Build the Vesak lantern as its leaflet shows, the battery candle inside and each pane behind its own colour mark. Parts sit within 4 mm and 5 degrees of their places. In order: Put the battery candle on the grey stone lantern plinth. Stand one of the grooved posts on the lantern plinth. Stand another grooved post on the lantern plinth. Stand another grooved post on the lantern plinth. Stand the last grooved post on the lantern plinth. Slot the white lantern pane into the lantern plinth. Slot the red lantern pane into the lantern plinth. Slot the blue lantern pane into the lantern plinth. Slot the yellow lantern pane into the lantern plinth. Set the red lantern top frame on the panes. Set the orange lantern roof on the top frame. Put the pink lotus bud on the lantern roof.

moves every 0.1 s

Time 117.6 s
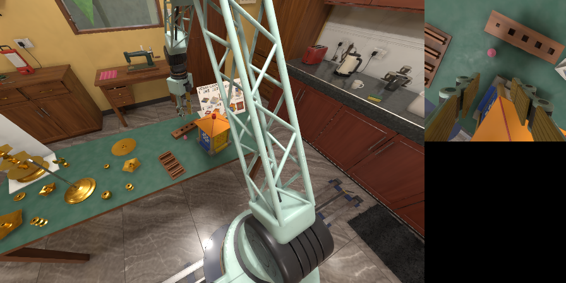C549 R452645435502600499548500588058e490479360

R474546504
R485551502
R494553501
R499550500
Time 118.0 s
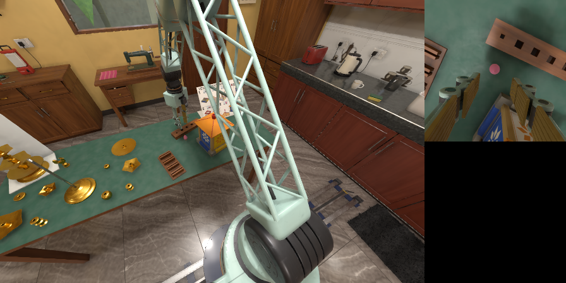C549 R444666436502600499548500588058e481493369

R501544500
R501531500
R502519500
R501507500
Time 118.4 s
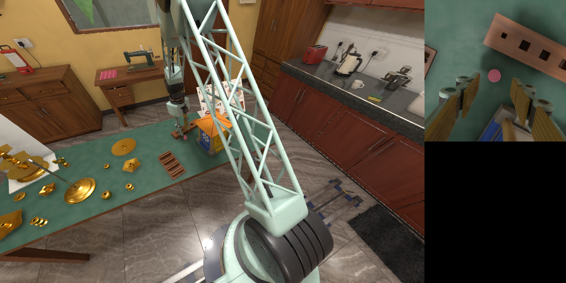C549 R444680436501600500548500588058e478501376

hold
hold
R501500500
hold
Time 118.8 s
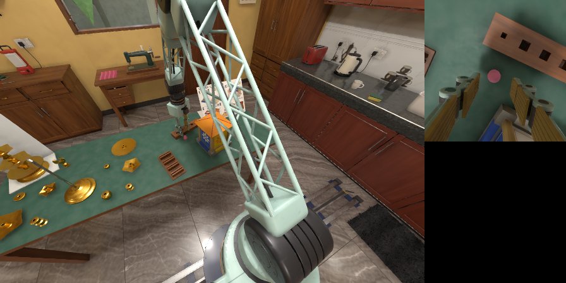C549 R444681436500600500548500588058e478501376

hold
R500505499
R499512499
R499522499
